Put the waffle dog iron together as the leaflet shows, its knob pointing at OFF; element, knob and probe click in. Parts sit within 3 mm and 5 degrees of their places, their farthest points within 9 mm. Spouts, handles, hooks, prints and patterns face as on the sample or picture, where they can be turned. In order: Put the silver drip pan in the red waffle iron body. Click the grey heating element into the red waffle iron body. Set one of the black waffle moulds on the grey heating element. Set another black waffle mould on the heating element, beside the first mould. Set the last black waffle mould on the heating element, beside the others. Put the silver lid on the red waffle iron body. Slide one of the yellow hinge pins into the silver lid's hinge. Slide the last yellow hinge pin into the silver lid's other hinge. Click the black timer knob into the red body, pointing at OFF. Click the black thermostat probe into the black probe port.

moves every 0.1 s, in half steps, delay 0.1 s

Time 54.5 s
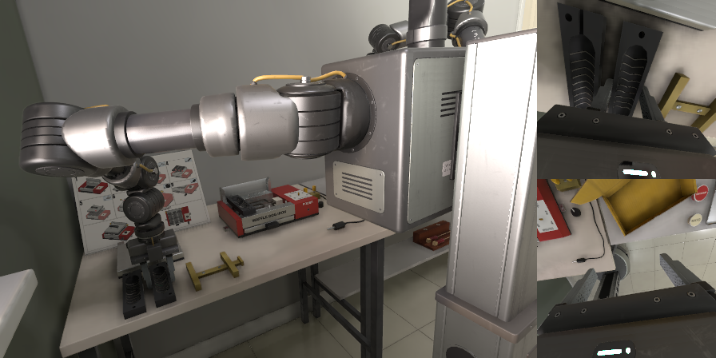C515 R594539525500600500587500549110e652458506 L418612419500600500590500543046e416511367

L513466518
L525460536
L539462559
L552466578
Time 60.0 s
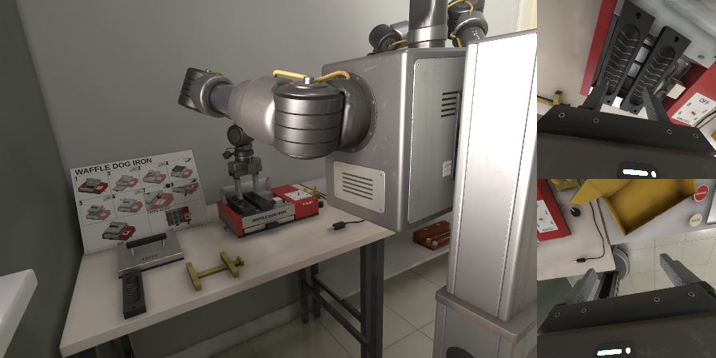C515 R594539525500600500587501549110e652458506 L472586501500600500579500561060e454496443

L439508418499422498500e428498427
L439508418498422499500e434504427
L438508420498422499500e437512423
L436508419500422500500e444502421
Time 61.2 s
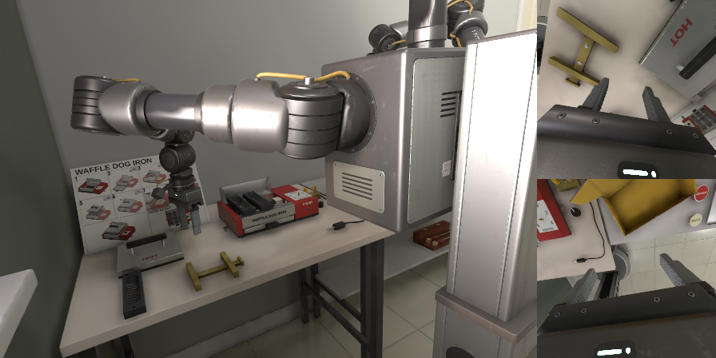C515 R594539525500600500587500549110e652458506 L431592447500600501424500565060e420501392

L438508420498424499500e488508419
L438508420500422500500e491514416
L438508420499422502500e496514422
L438510420499424502500
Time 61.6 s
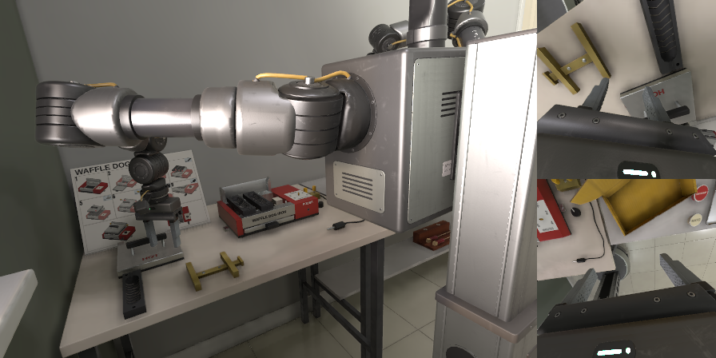C515 R594539525500600500587500549110e652458506 L418593431500600500401500514060e417503374

L443514425500430500500
L450518436500442500500
L465528455500462500500
L479536473500482500500
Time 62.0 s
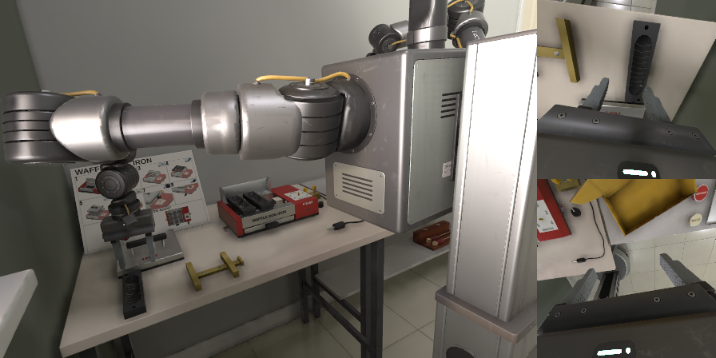C515 R594539525500600500587500549110e652458506 L407596416500600500405500468060e417507359

L489530486
L496520493
L499508498499500502500
hold
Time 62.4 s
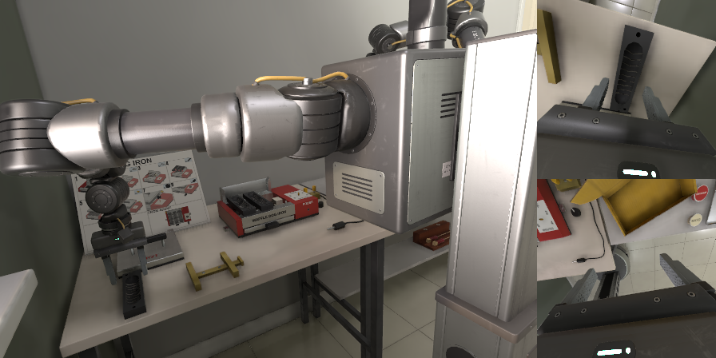C515 R594539525500600500587500549110e652458506 L403602411500600500410501456060e417510357

hold
hold
hold
L500504500
L500512500
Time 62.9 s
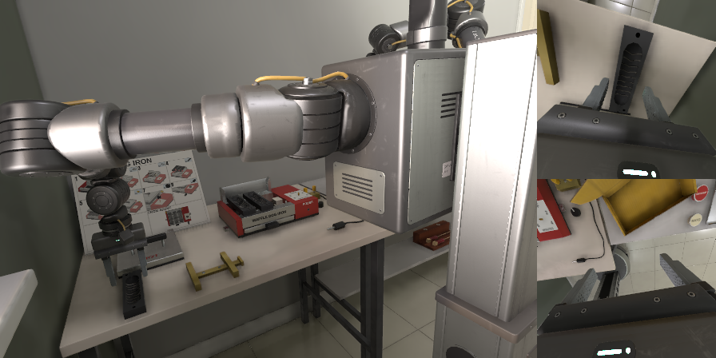C515 R594539525500600500587500549110e652458506 L403603411500600500410500456060e417510357

L500522500
L502530501
L502534501
L500534500
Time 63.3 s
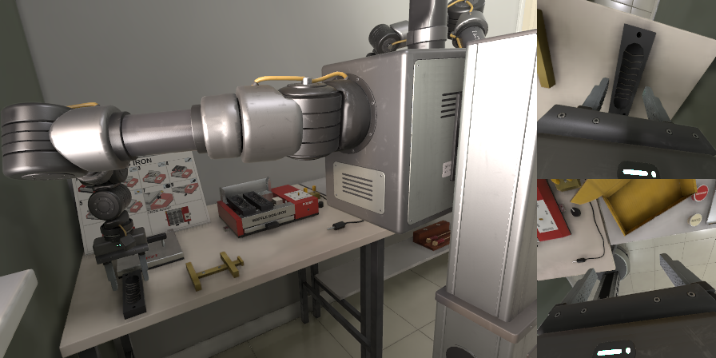C515 R594539525500600500587500549110e652458506 L403607411500600500410500456060e417511358

L500526500
L500514500
L500506500
hold
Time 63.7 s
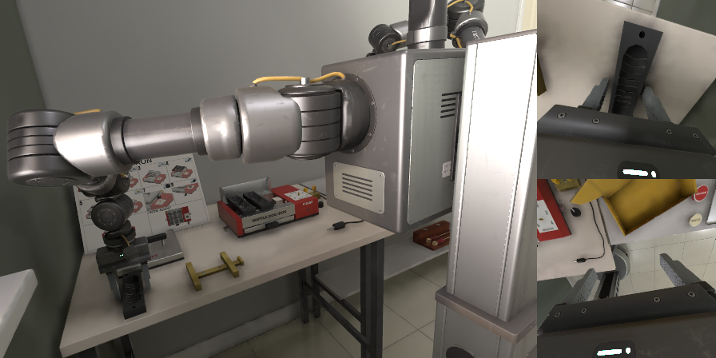C515 R594539525500600500587500549110e652458506 L403613411500600500410500456060e417514359

hold
L500500500500500500460
L500500500500500500460
L500500500500500500460
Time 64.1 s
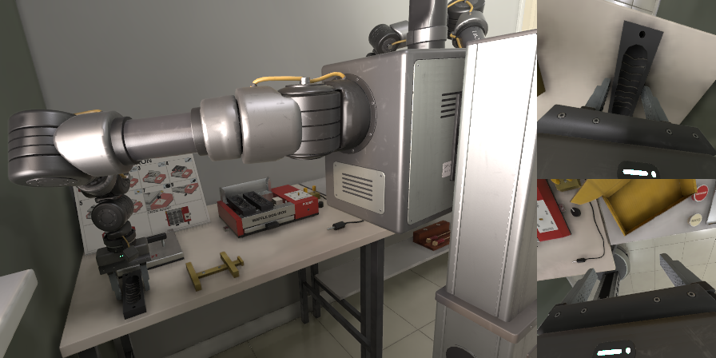C515 R594539525500600500587500549110e652458506 L403613411500600500410500456054e417514360

L500498500500500500490
L500498500500500500490
L500498500500500500490
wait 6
L502498501
hold
hold
hold
L500494500e499490502
L500488500
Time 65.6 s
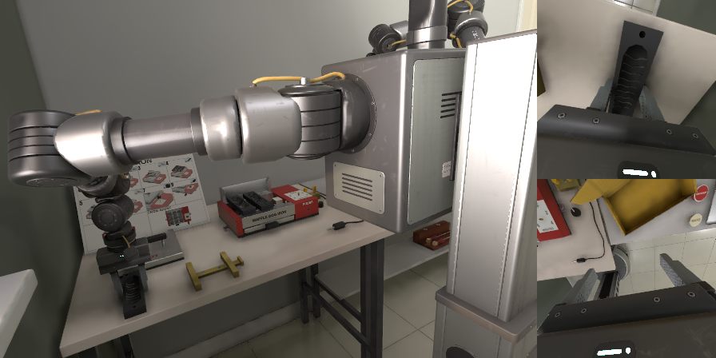C515 R594539525500600500587500549110e652458506 L403613411500600500410500456046e417514360

L503478503
L507472504500502500500
L516462515500510500500
L528462525500524500500
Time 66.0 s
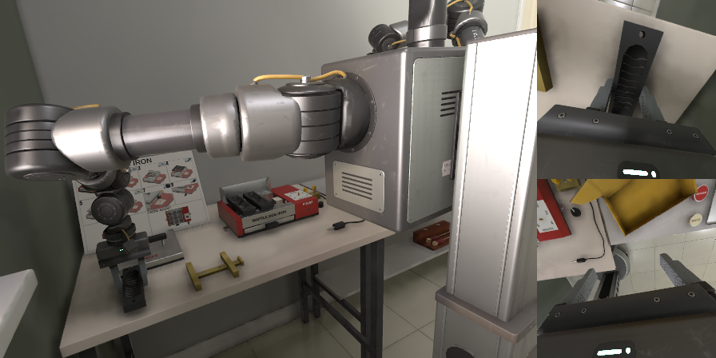C515 R594539525500600500587500549110e652458506 L404608412500600500410500457046e417511359

L545466538500548500500
L557472546500568500500
L562474551500578500500
L564474552498580499500e500478556
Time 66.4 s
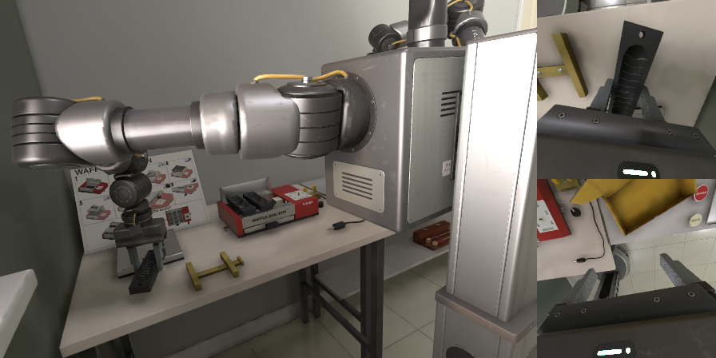C515 R594539525500600500587500549110e652458506 L414602420500600500400500495046e416509363

L567476557498580499500e502476565
L568476561501578498500e505476568
L568476568501578498500
L569474572500576500500
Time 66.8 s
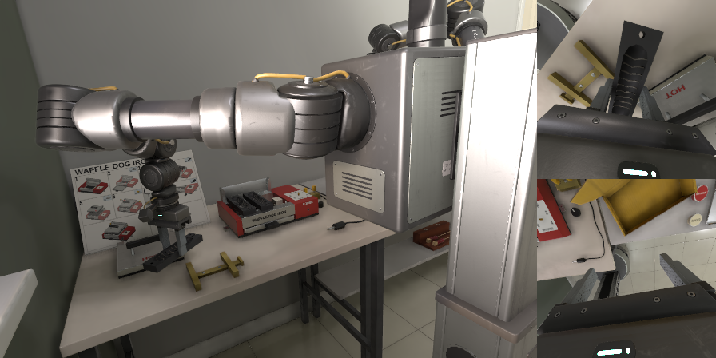C515 R594539525500600500587500549110e652458506 L426598431500600500411500545046e417504376

L573474579500578500500
L574476582500578500500
L574476584501578498500e534472597
L573476586502576499500
